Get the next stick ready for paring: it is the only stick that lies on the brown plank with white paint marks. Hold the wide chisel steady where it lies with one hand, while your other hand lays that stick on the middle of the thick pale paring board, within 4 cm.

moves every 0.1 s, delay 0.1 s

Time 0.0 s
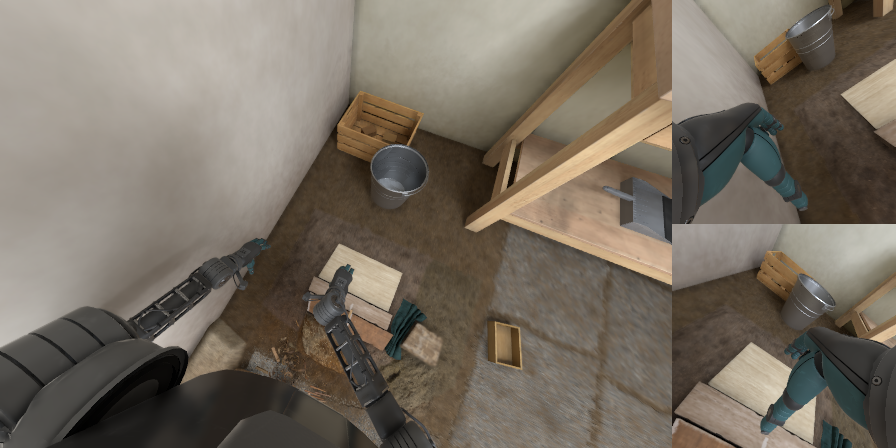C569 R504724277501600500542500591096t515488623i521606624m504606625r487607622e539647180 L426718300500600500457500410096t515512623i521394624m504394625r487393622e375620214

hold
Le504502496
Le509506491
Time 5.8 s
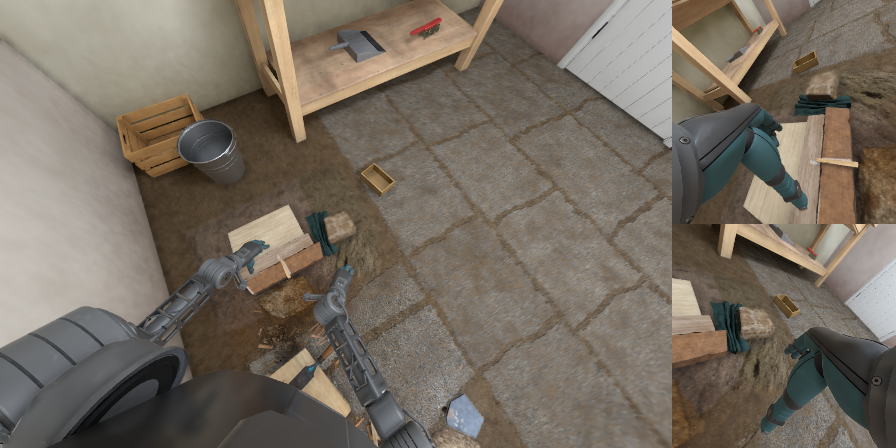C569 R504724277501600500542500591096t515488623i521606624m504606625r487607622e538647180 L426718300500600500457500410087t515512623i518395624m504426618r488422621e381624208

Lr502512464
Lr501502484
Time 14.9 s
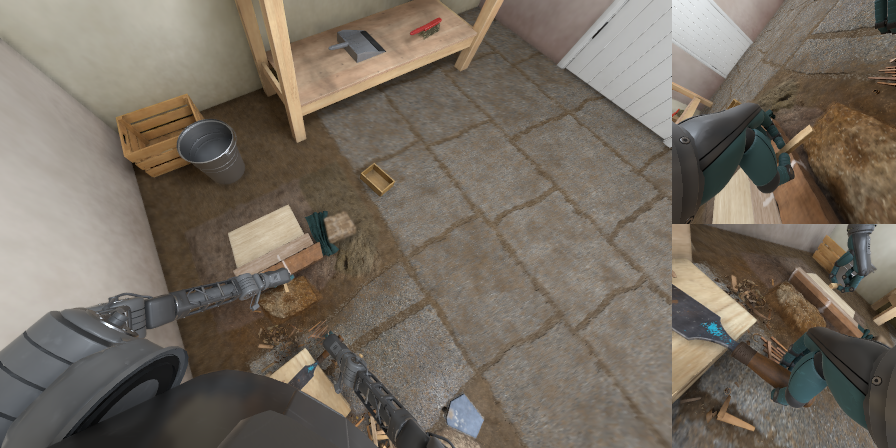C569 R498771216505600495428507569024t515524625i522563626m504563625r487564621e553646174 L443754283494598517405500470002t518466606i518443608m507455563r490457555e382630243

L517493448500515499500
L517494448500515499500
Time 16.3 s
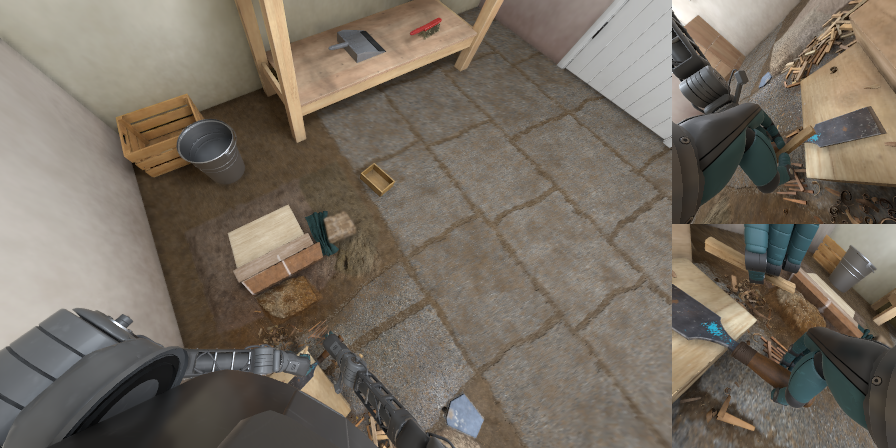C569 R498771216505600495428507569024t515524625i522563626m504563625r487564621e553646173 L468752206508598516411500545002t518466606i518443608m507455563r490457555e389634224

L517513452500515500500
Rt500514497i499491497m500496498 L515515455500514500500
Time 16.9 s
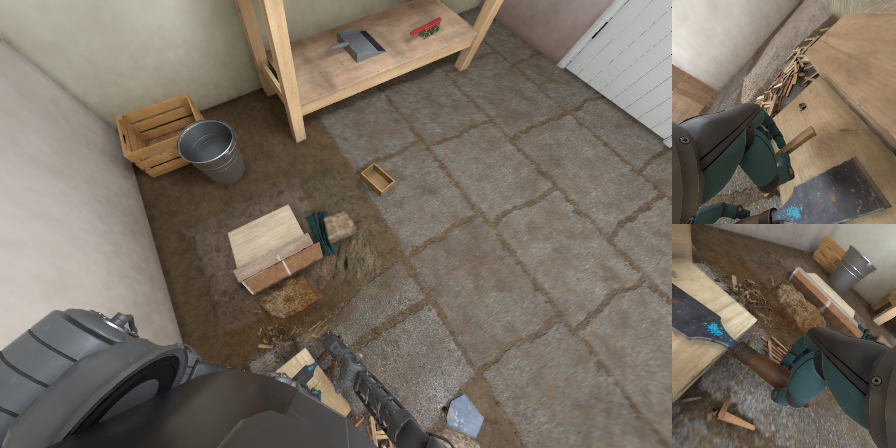C569 R498771216505600495428507569024t515523625i521563626m504563625r487563621e553646174 L477761178513598512428500569002t518466606i519443608m507455563r490457555e409643220

hold
hold
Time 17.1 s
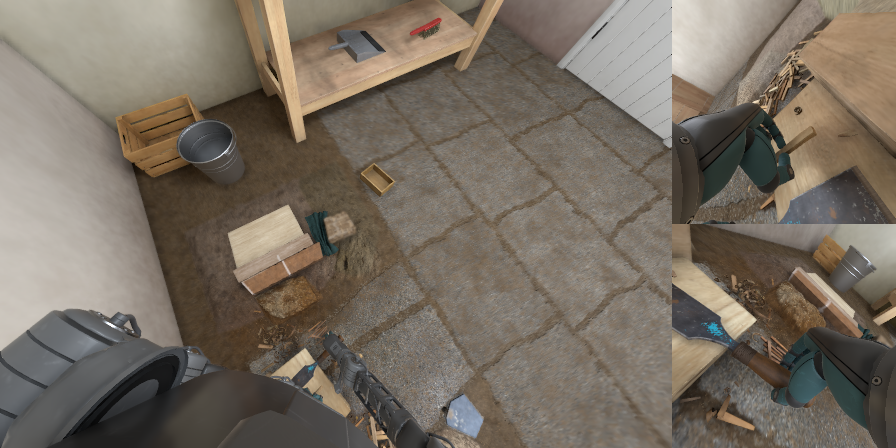C569 R498771216505600495429507570024t515523625i521563626m504563625r487563621e553646173 L478763175513598512430500572002t518466606i519443608m507455563r490457555e413643218

hold
hold
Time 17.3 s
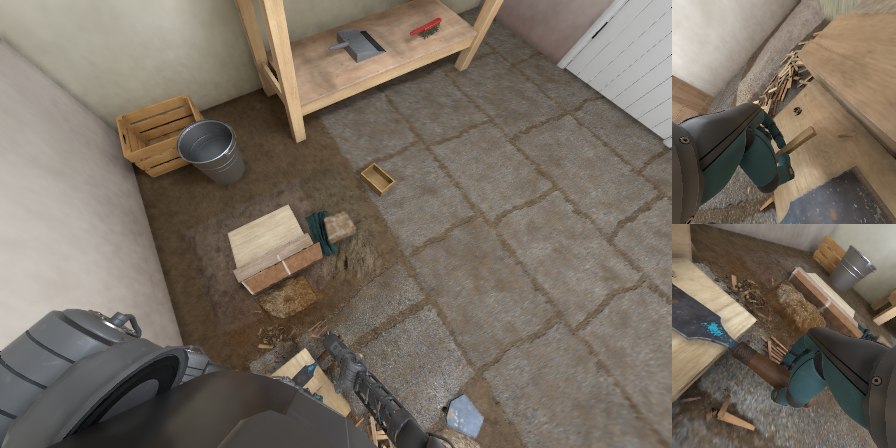C569 R498771216505600495428507570024t515523625i521563626m504563625r487563621e553646173 L478763175513598512430500572002t518466606i519443608m507455563r490457555e413643219

L497511498500502501500
L493521497500504501500
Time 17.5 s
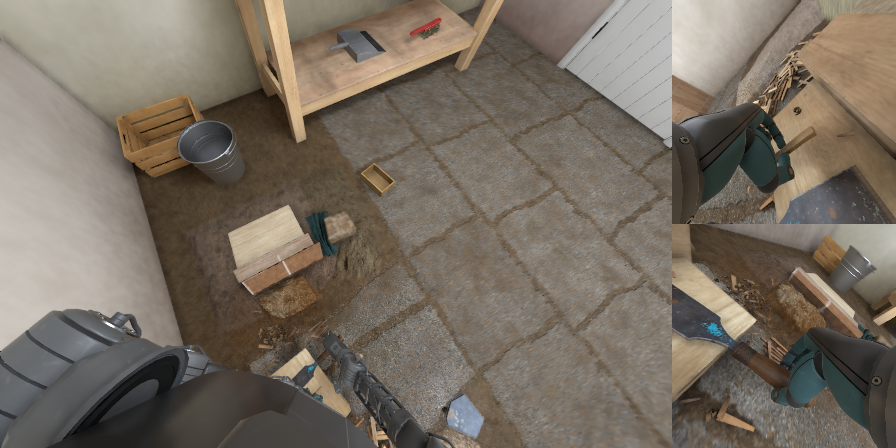C569 R498771216505600495428507570024t515523625i521563626m504563625r487563621e554646173 L478763175513598512430500572002t518466606i519443608m507455563r490457555e413643219

L495521499
L499514501499502500500
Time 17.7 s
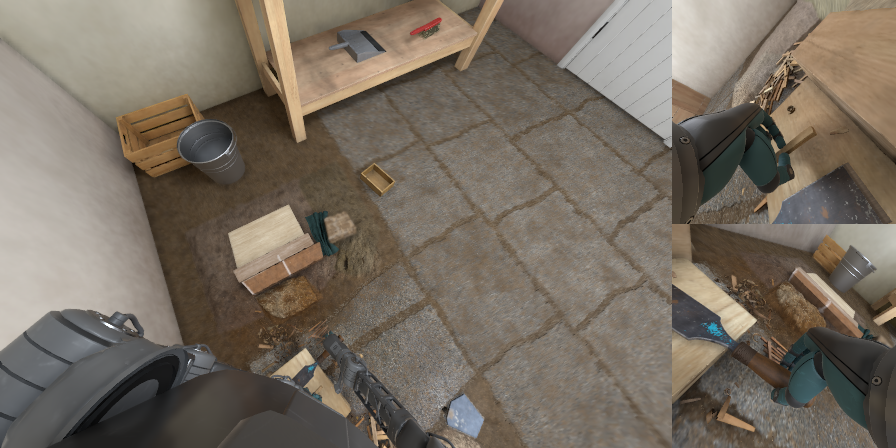C569 R498771216505600495428507569024t515523625i521563626m504563625r487563621e554646173 L476768175513598512432500574002t518466606i519443608m507455563r490457555e419645220

L500509500
L499506501
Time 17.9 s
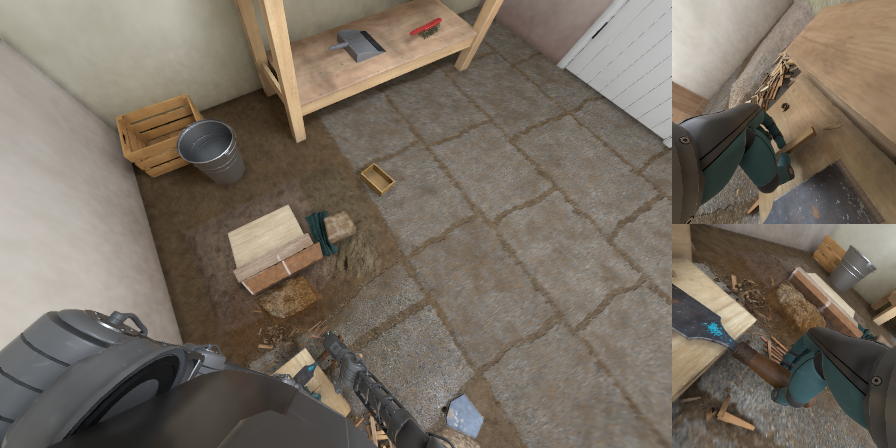C569 R498771216505600495428507570024t515523625i521563626m504563625r487563621e553646173 L476771175513599511433500575002t518466606i519443608m507455563r490457555e423645220

hold
hold
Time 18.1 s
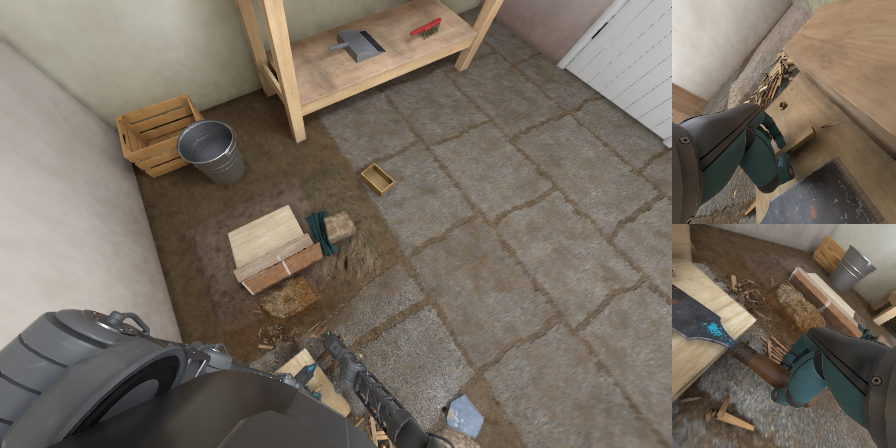C569 R498771216505600495429507570024t515523625i521563626m504563625r487563621e553646173 L476772175513599511434500575002t518466606i519443608m507455563r490457555e426646220

hold
hold
L500505498
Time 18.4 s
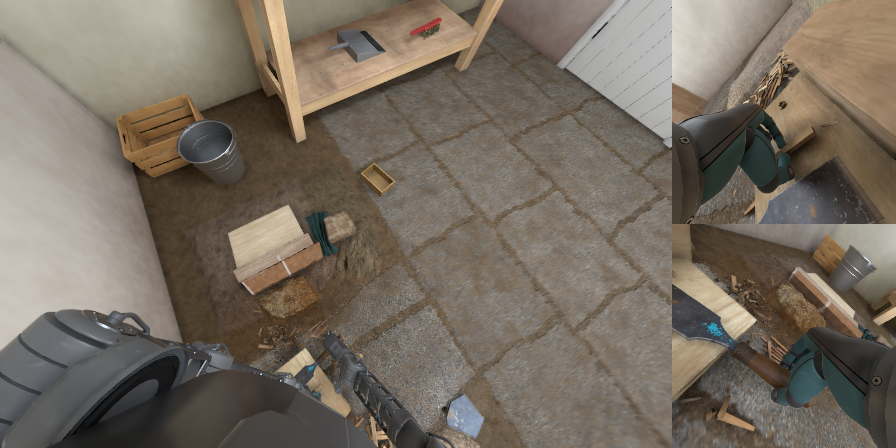C569 R498771216505600495428507570024t515523625i521563626m504563625r487563621e553646173 L476772175513599511434500575002t518466606i519443608m507455563r490457555e426646220

L500508499t500497499i500506497
L502506499t500499500i500502499
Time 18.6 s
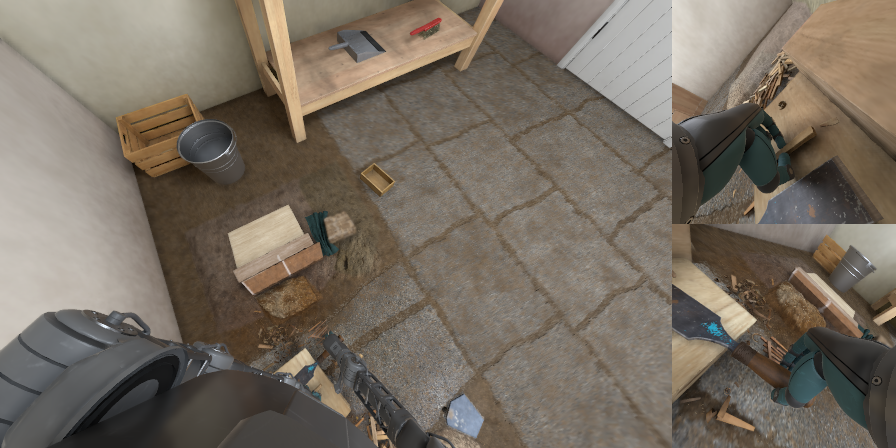C569 R498771216505600495428507570024t515523625i521563626m504563625r487563621e554646173 L475773175513599511434500575002t518466606i519443608m507455563r490457555e428646219

Lt500501500i500499501
Lt500503501i500496501
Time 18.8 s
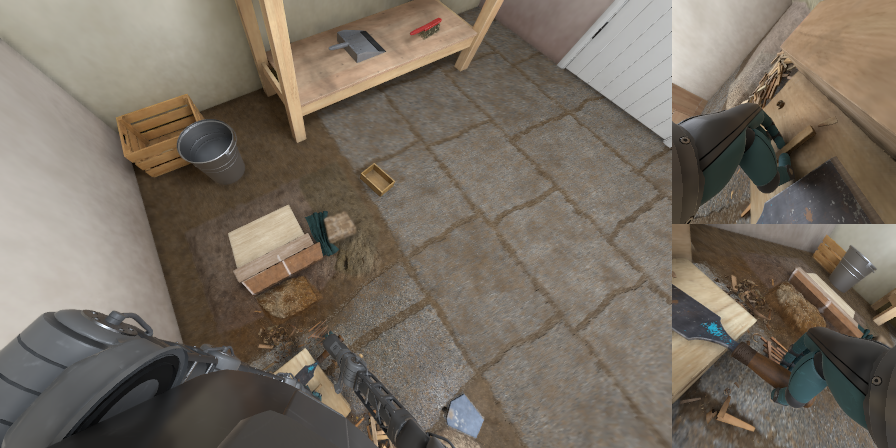C569 R498771216505600495428507569024t515523625i521563626m504563625r487563621e553646173 L476774175513599511434501575002t518466606i519443607m507455563r490457555e431646218

Lt500505501i500494501
Lt499509501i499488501m500501505r500502505
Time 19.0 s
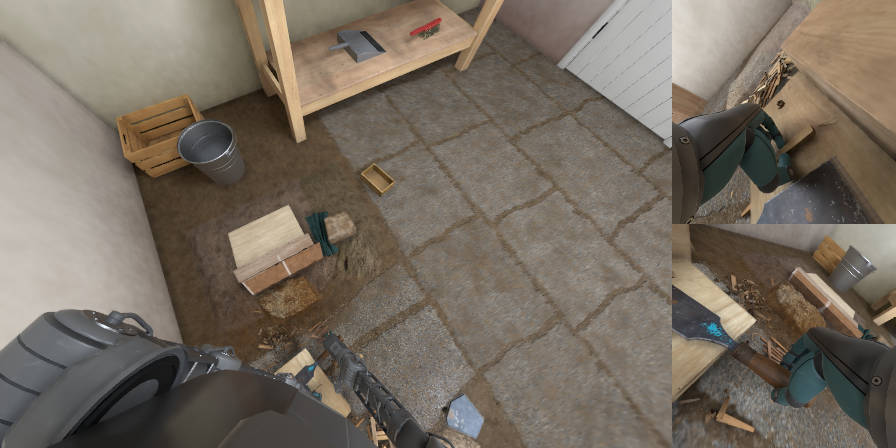C569 R498771216505600495428507569024t515523625i521563626m504563625r487563621e553646173 L476774175513599511434501575003t518467606i519443607m507455563r490457555e432646218

Lt499510502i498488501m500502507r500501505
Lt500509501i498489501m500502508r500501505
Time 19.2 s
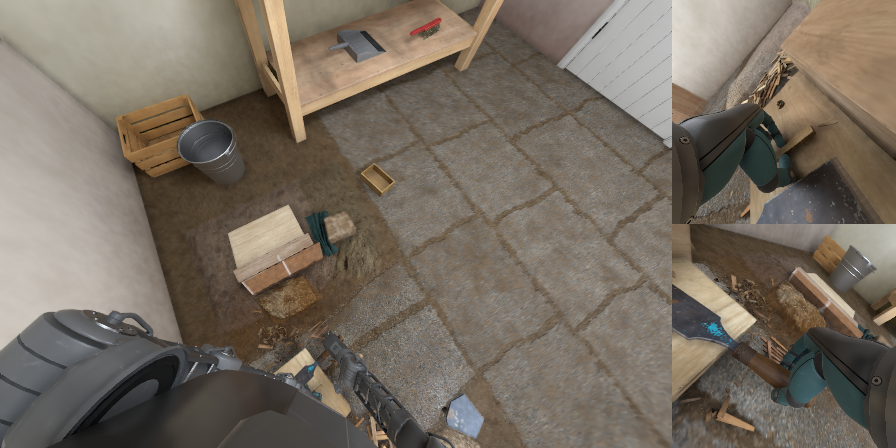C569 R498771216505600495428507569024t515523625i521563626m504563625r487563621e553646173 L476774174513599511434501575008t518470606i519439607m507456564r490458556e432646218

L498501503t500507501i498493501m500500506r500501506
L497498503t500501500i499500500m500499505r500501506
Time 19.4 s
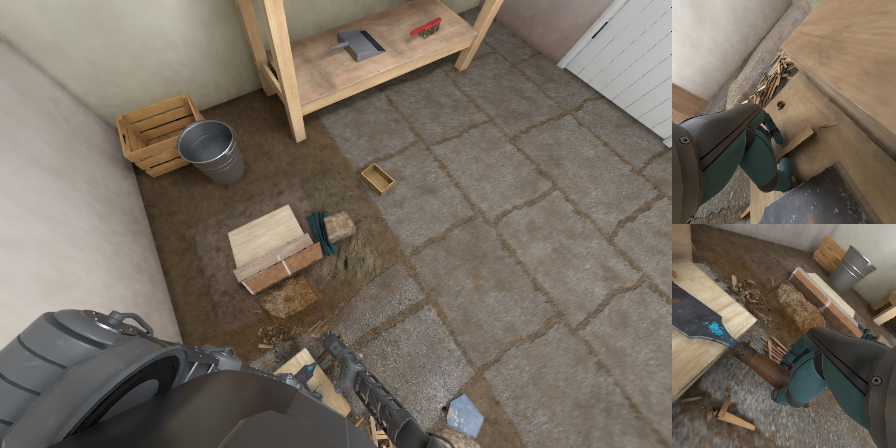C569 R498771216505600495429507570024t515524625i521563626m504563625r487563621e553646174 L476774174513599511434501575015t517475606i518432607m507457569r490459560e432645218

Rt498514497i499492498r501499500 L498493503t500496500i500505500m500499501r500501503
L499484501t500492498i501509498m500500497r500500497
